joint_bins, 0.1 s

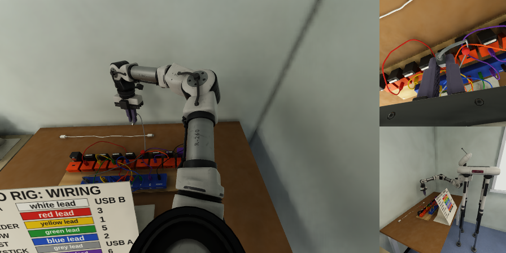R joints 14 107 -104 75 -60 84 69, 765 248 1007, -17 5 -98, -22 -98 -1, 11. Torso joints 690. Base. Camera 250 -3 1482, 69 -3 -72, -4 -100 0

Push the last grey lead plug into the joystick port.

133 131 129 140 123 124 121 0 128 128 128 128
